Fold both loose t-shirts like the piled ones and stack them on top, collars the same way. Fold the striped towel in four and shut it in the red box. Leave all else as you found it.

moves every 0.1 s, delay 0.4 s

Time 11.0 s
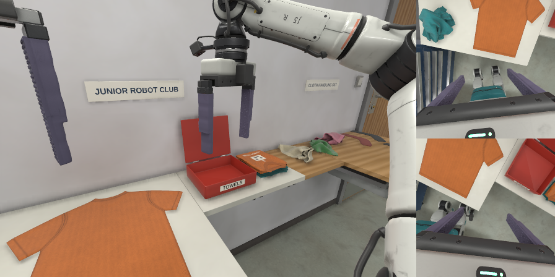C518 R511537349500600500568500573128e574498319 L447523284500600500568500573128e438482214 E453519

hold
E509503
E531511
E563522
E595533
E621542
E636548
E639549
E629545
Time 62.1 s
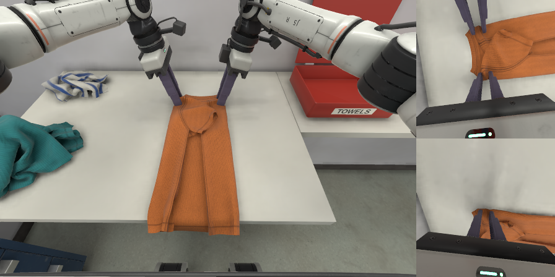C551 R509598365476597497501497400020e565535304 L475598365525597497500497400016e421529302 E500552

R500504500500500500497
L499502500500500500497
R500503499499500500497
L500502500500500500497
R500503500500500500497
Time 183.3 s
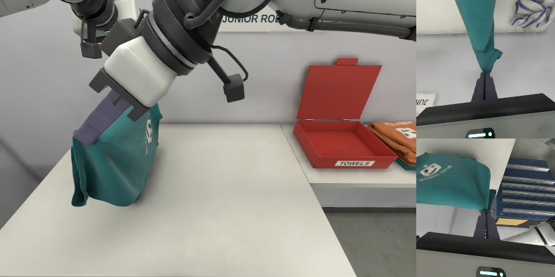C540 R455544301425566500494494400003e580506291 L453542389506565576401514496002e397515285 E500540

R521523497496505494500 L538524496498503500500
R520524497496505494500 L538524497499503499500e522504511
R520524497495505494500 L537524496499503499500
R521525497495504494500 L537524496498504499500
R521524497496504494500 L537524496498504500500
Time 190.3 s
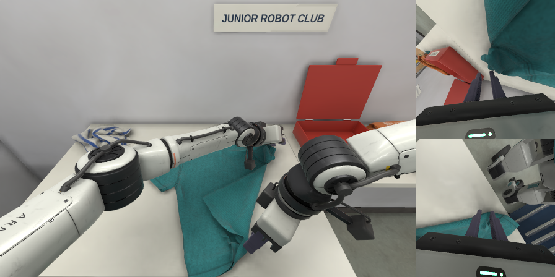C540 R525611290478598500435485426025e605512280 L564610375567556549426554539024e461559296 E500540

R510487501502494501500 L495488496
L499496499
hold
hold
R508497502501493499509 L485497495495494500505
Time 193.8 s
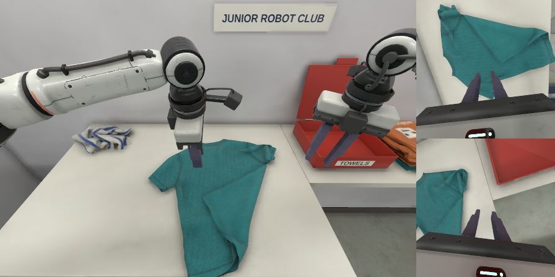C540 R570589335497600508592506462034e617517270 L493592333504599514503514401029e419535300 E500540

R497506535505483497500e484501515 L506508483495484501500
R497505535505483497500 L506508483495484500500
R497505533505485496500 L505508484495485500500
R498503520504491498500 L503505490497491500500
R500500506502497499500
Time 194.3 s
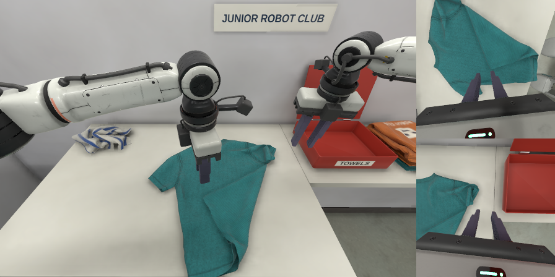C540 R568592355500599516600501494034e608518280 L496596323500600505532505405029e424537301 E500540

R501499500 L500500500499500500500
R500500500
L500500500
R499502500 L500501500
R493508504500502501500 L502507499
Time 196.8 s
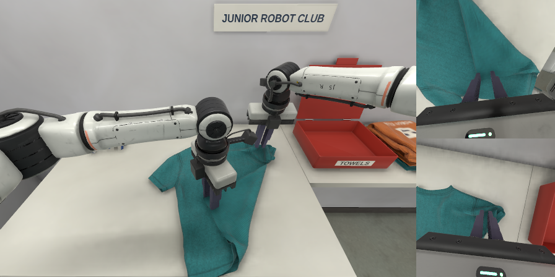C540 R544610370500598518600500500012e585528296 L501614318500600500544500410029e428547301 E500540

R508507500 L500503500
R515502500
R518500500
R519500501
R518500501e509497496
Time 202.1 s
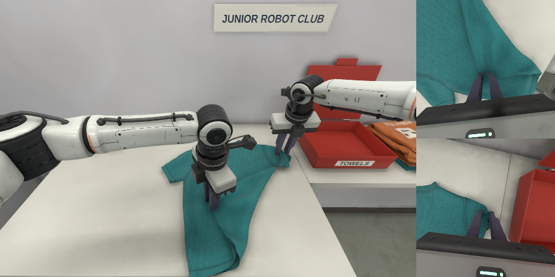C540 R566617369507598517600493499020e595531293 L501617318500600500544500410017e428548301 E500540

L500502501500500500497
R501503500500500499497
L500502501500500500497
R502503500500500499497
hold
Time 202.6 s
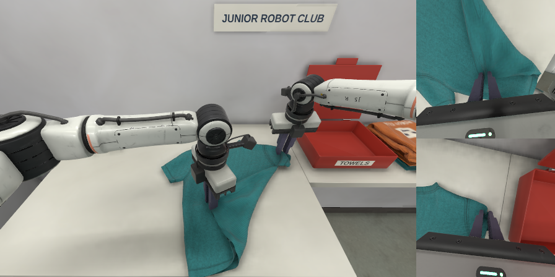C540 R566617369506598517600494499014e595531293 L501617318500600500544500410012e428548301 E500540

R501503499499500500497
L500502501500500501497
R501503500
hold
hold
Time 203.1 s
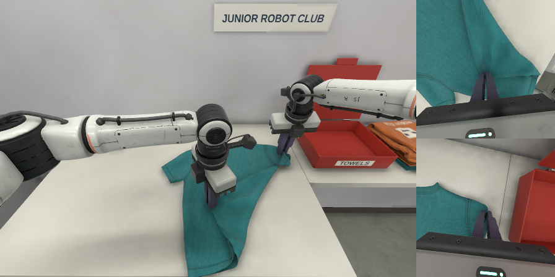C540 R566617369507598518600493499004e595530293 L501617318500600500544500410006e428548301 E500540

hold
R501501500 L501496500500499500500
R501499500 L503489499500498500500
R501498500 L504485499500498500500
R501496500 L505484498500497499500
R500496500 L508485496500495498500
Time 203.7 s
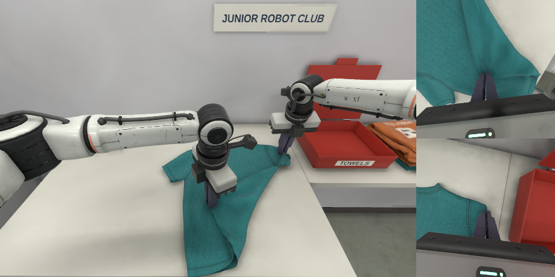C540 R566617369507598517600493499004e594531293 L501617318500600500544500410004e428548301 E500540

R499496500 L511485495500492497500
R499496500 L513485494499491496500
R499496500 L513485493499491496500
R499496500 L513485493499491496500
R500497500 L512487494500492497500
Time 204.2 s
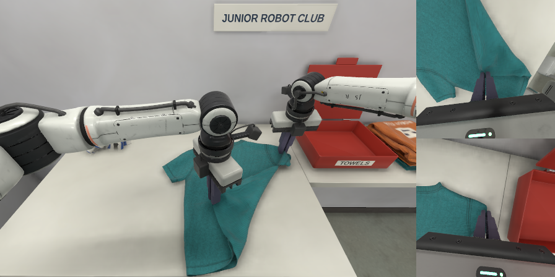C540 R566615368507598517600493499003e595530292 L504609316501600500550500414004e430544302 E500540

R500498500 L508492496500495498500
hold
hold
hold
hold
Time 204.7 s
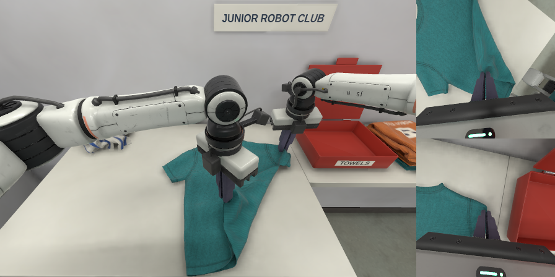C540 R566613368507598517600493499003e595529292 L511602313508600500563495422004e432543302 E500540

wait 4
L510497494499494497500
L521494488498488495500e509497501
Re499497500 L525493485497486495500
R500500500 L524492486497486494500
L524493486497486494500
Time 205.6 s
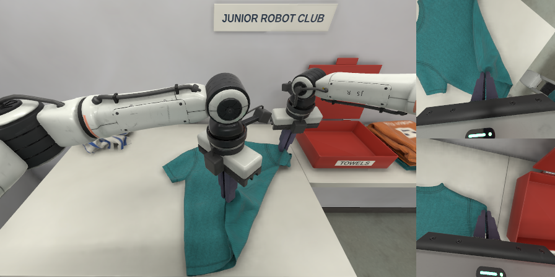C540 R566613368507598517600493499003e595529292 L512601312509600500565494424004e432542302 E500540

L524494486497486494500
L524493486498486494500
L523494486498486494500
L521500487495487494500
L520507489493487494500
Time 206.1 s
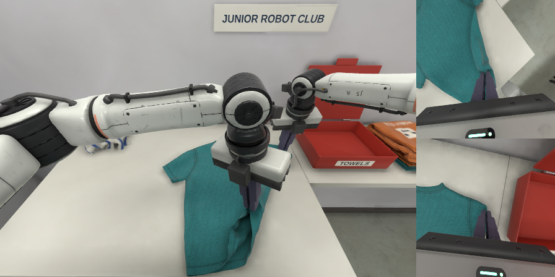C540 R566614368507598517600493499003e594528292 L525597304519598499581483444004e437542302 E500540

L519510489492487495500
L518510489492487495500
L518509489493487495500
L518509489493487495500
L518510488492488494500
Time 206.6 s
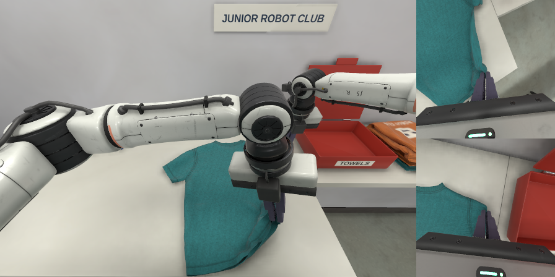C540 R566613368507598517600493499003e594528292 L538598297531595496591469472004e443546302 E500540

L517511489493488495500
L514512489493490496500
L512513490494493497500
L510514490494495498500
L508513491494495499500
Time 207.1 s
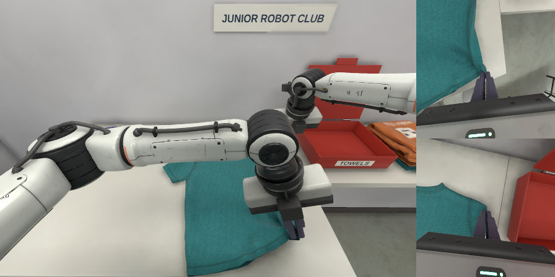C540 R566613368507598517600493499003e594528292 L548603290541591491591459500004e446554300 E500540

L505508494
L502503498
hold
hold
hold
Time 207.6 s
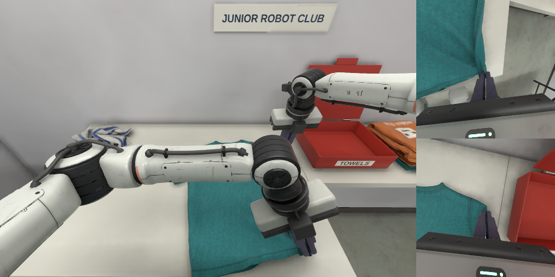C540 R566613368507598517600493499003e594528292 L553610286545588486589457513004e448560299 E500540

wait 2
R498491500502500499500 L499500500
R495482500503499497500 L499500500500499501500
R491479499503499497500 L498500499
R487481499502499497500 L497500499500500501500
R484483499502500498500 L496501499
R480484499502500498500 L495501499500500501500
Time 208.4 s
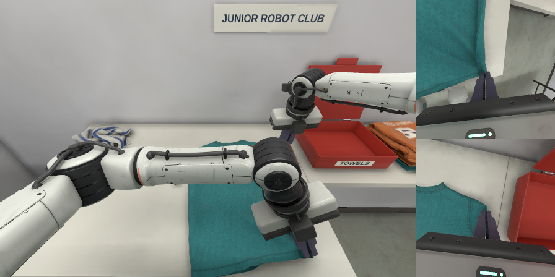C540 R565612368508598518600492499003e595527292 L553610285545588486589457513004e448561299 E500540

R476487498503499497500 L495501499500500502500
R474489498503499497500 L494501500
R473493498502500497500 L494501500499500501500
R471496499502500498500 L493502500499500501500
R470499499503499498500 L493502500500500501500
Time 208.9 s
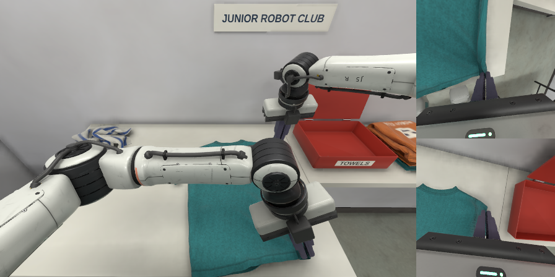C540 R558602368512597523599487499003e591521292 L551610285543589487590458513004e448560299 E500540

R471502498503499497500 L493502499
R472506498503500497500 L494502499500500502500
R474509498502500498500 L494502500
R476512498502499498500 L495502500500500501500
R478514499503499498500 L495502499500500501500
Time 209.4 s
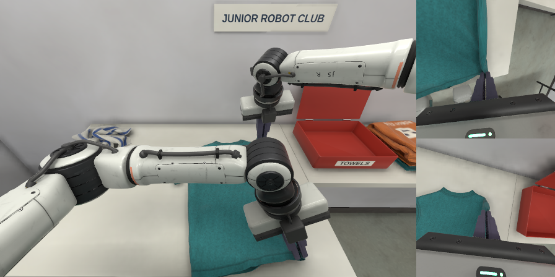C540 R542598367517594528598482500003e581518295 L548611285541590486591461514004e445560299 E500540

R482516499503499497500 L496502499
R486518499503499497500 L497503499500500501500
R490519500503499498500 L497503499500500502500
R494518500502500498500 L498503499
R497512499501500499500
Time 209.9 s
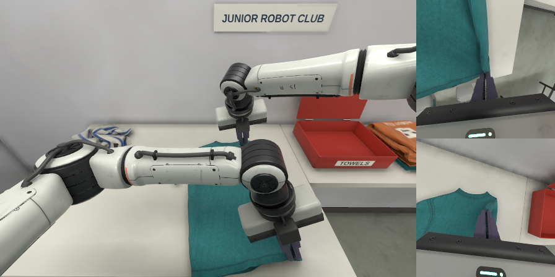C540 R528604366522592533597477500003e570520299 L544612285539591486592463513004e444560299 E500540

hold
R501500500
hold
hold
hold
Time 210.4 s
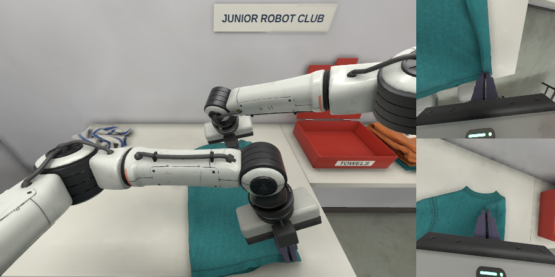C540 R523613366525590537596473500003e563525300 L543614284537592486593465513004e444561299 E500540

R500500500500500499516 L500500500500500501516
R499500500 L499500500500501502500
R499500500500500500500 L499500500500501502500
R498501499500500501500 L498500501500500503500
R495502498500500503500 L495502501500500505500
R492504497500499505500 L491503500500500508500
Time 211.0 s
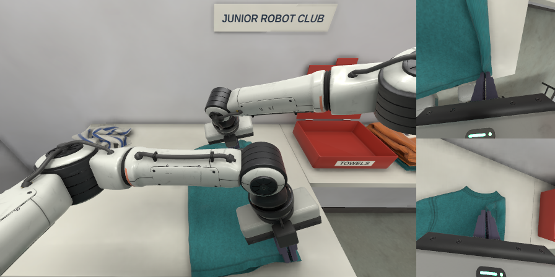C540 R523613366526589537596473500003e563525300 L543614284537592486593465513004e444560299 E500540

R488504496500499506500 L488502499500501508500
R484503496500499505500 L486502499500501507500
R481503496500499504500e494499500 L485502499500500507500
R481503495500499504500 L484502499500500507500
R480501496500499504500 L484502499500500506500
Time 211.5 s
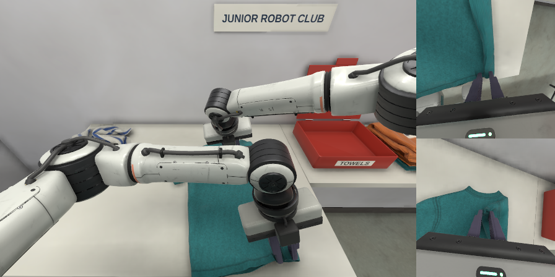C540 R521614365522590537597476500019e564525300 L541614284528595486596473512020e447558300 E500540

R478501496500499504500 L484501499500501505500
R477500497500499504500 L483500499500501505500
R479499497500499503500 L483499499500500505500e494493502
R485491496500500503500 L485491502500501503500
R491483495500500503500 L485483505500502502500
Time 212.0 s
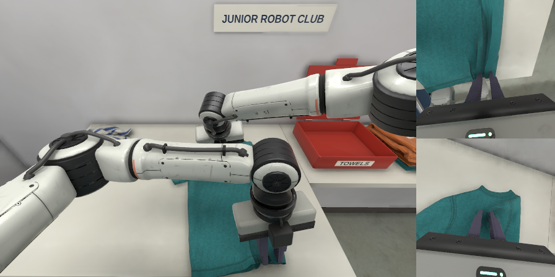C540 R510615362513592537599486502019e560526301 L531616284515598486598486512020e446555300 E500540

R495479495 L486479506500503502500
R495481494500499502500 L487480506500503502500
R497488497 L492488504
hold
hold
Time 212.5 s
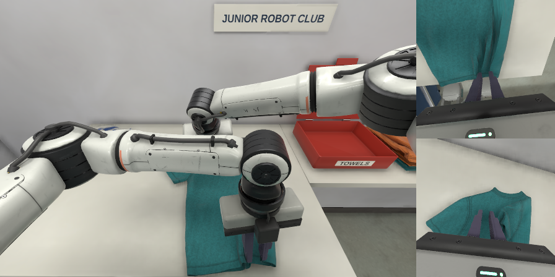C540 R501610360507592538600491503019e559523300 L523610285509599486599493509020e442550301 E500540

hold
hold
hold
R513495498498501502500 L485495504501500500510
R525490496497501505500 L469489508502501499500
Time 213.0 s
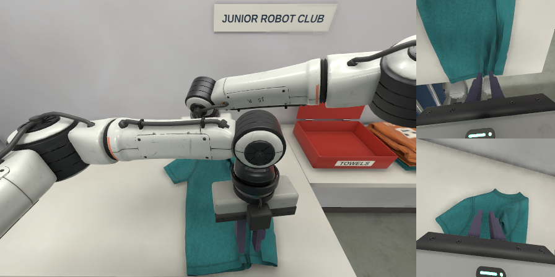C540 R500606359505592538600493504019e560522300 L520606286507599486600494507020e441549302 E500540

R530488496497500506500 L463486509502502498500
R530489495497500505500 L464486509501502498500
R529489495496501505500 L464487510501502498500
R529489496496501505500 L464487509501502498500
R529489496497500505500 L464487509501501499500
R529489495497500505500 L464486509501501499500e464490487
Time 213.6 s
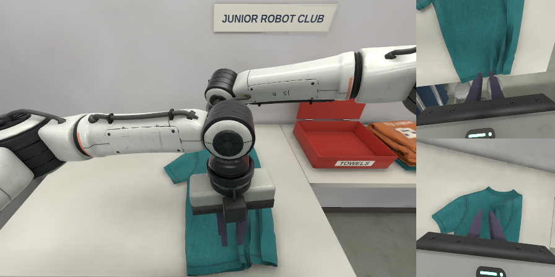C540 R509603358500594535600499503019e572520298 L509602289509599488600492505020e429547301 E500540

R529489495496500505500 L464486509502502499500e465491485
R528490496496501505500 L466488511502502499500
R521494496497500505500 L476494521501501498500
R513498495497499504500 L486500532501500498500
R509501496497500504500 L491503538502499497500
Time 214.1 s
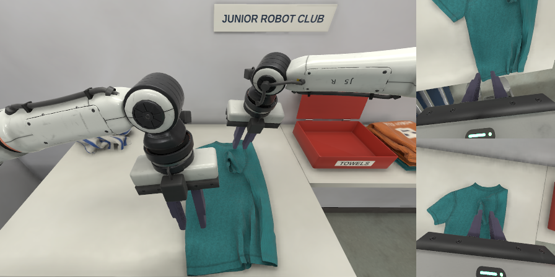C540 R525596355491595529600509502019e591519292 L489595294513599490599488502030e407544296 E500540

R508501496498500504500 L491503539503499497500
R509500495498499504500 L491502539503500497500
R509500495497499505500 L491502539503500497500
R509500496497499505500 L491503538503500497500
R509500496498499504500 L491503538503499497500
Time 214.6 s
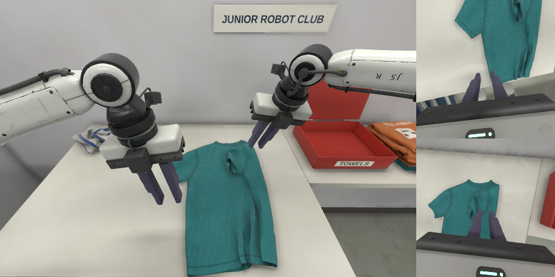C540 R535594352482595523598518502019e602521286 L477592308517598493598483501030e396545290 E500540

R509500495498500504500 L491502538503499497500
R508501495498500504500 L492501535
R505500498 L495501522502500499500
hold
R500499500
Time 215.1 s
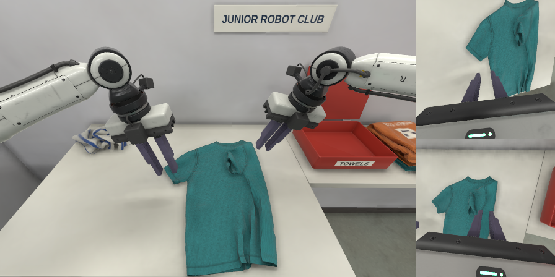C540 R540594350473594519596527503019e609524282 L472594329523597497597477500030e396547290 E500540

hold
hold
hold
R494501484498500499512e500494498 L499501502500499501504
R487502468496499497500e501490496 L497501505500498502500e502495503
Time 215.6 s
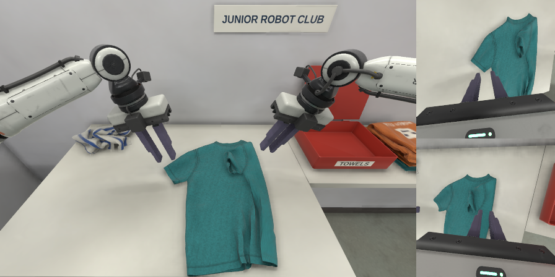C540 R543594349470594518595530502019e611526280 L470594339526597500597474500030e398547291 E500540

R485502462496499496500 L496501506499498503500
R485502462496500496500 L496502506499498503500
R486502462496500496500 L497502505500498502500
R485502462496499496500 L496502505500498502500
R485502463496499497500e494491502 L496502506500498503500
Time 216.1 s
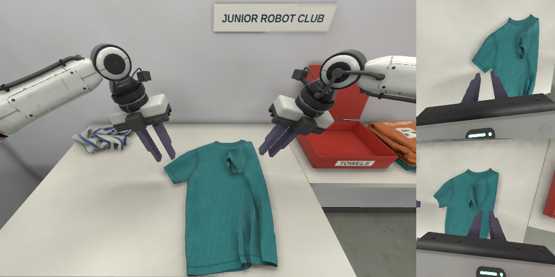C540 R539594340472595514596528502020e612522278 L469594340524597500597476502034e399545292 E500540

R485502463495500497500 L496502506500498503500
R485502462495500496500 L497502506500498503500
R485502462496500496500 L496502505500499503500
R484502463496499497500 L496502505500499503500
R483502464496499497500e484491509 L497503506500498502500
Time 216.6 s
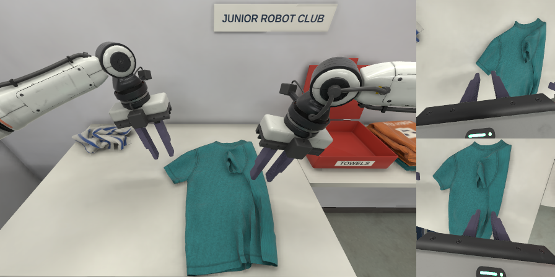C540 R532595321479597508598521501031e610519278 L467595343519598500598481505034e401544293 E500540

R477508470495499496500e472490516 L500508506500497503500
R469514476495499496500 L502514505500497504500
R465516478495499496500 L503517505499497505500
R466516479495498496500 L504516505500497505500
R466516479495498496500 L504516505500498505500
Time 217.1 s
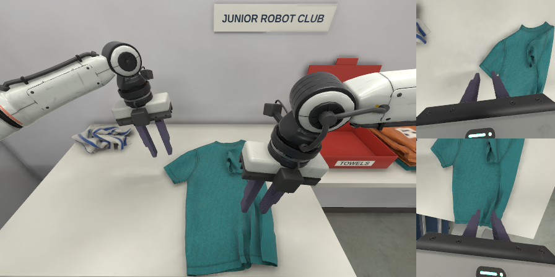C540 R522596299487599500599513500031e600513284 L465597347514599500599486509034e405544295 E500540

R466516479496499496500 L503516505500497504500
R466516478496499496500 L503516505500497504500
R468515480496498497500e456508508 L503515505500498504500
R480509488 L503509503
R494503496499500500500 L501503501501499501500
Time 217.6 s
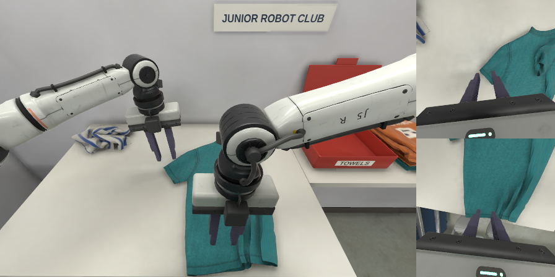C540 R503605287496599491600504502031e574515296 L467605349504600500599496514034e412546297 E500540

hold
L500500500500500500500
hold
R500501500
R502505501501500500500 L501505499
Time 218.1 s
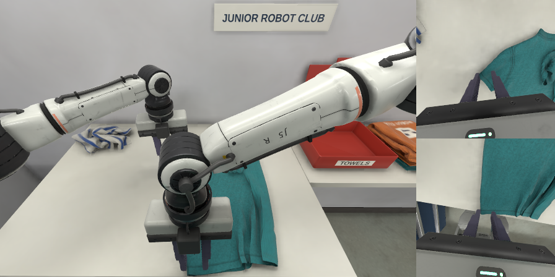C540 R492610280501599486600500503031e561517298 L468610351500600500599500517034e415547298 E500540

R504510501502500500500 L502511499
R505512501502500500500 L502514500
R504511501502500500500 L501512500
R502509501 L501509499
R501507500 L500506500
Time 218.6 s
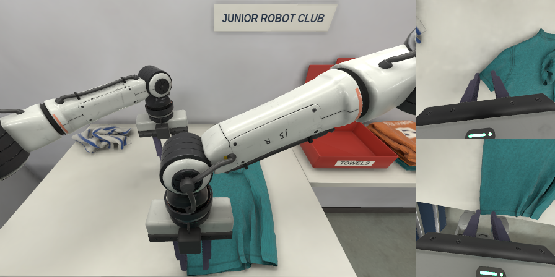C540 R492611280500599487600500503031e562518299 L468611351500600500599500517034e415548298 E500540

R500506500 L500505500
R500505500 L500505500
hold
R500503500500500500500 L500504500
hold
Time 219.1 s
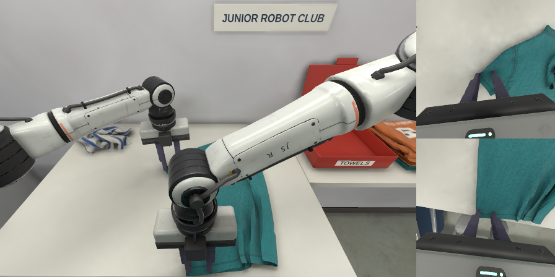C540 R494617280500599489600500503031e562519299 L469617351500600500599500517034e416551298 E500540

hold
R500503500500500500497 L500504500500500500497
hold
hold
R500503500499500500497 L500504500500500499497
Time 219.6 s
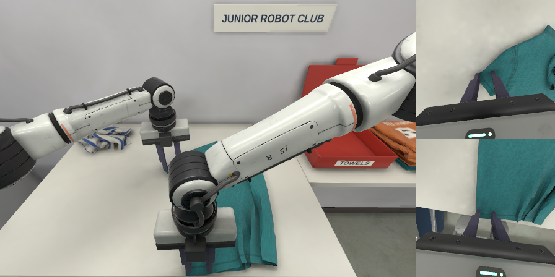C540 R494617281500599490600500503031e561520299 L469617351500600500599500517034e416551298 E500540

Le498497500
R501503500499500500497 L500504500499500500497
hold
R501503500500500500497 L500504500500500500497
hold
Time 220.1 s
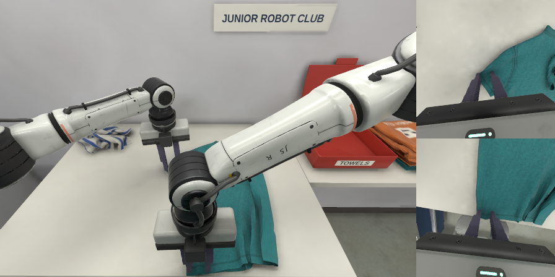C540 R494617281500599490600500503026e561520299 L469617351500600501598500517029e416551298 E500540

R501503500500500500497 L500504500500500499497
hold
R500503500499500499497 L500504499499500500497
hold
R500503500499500500497 L500504500500500500497
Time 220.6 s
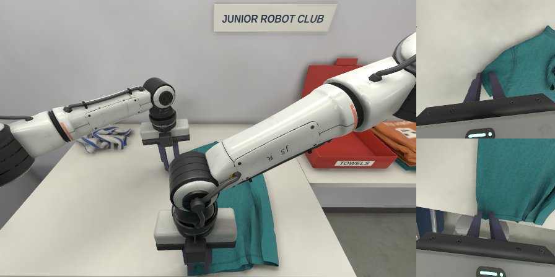C540 R494618281500600490600500503019e561520299 L469618351500600501599500517022e416550298 E500540

hold
R501503500500500500497 L500504499500500500497
hold
R501503500500500500497 L500504500499500500497
hold
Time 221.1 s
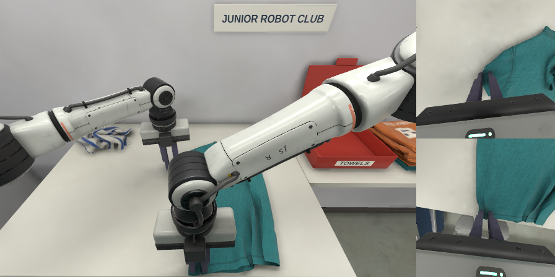C540 R494617281500599490600500503014e561520299 L469617351499600500599501517017e416550298 E500540

R501503500499500500497 L500504500500500499497
hold
L500504499500500500497
hold
hold
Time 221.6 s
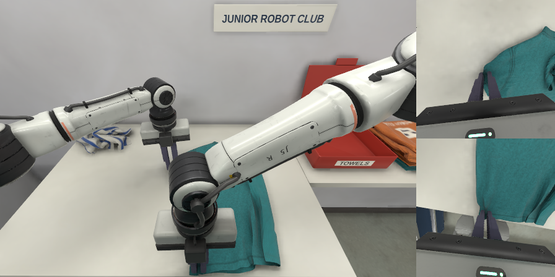C540 R494617281500600490600500503002e561520299 L469617351499600500599501517010e416550299 E500540

L500505499499500500500
L500505499499500500497
hold
hold
hold
hold
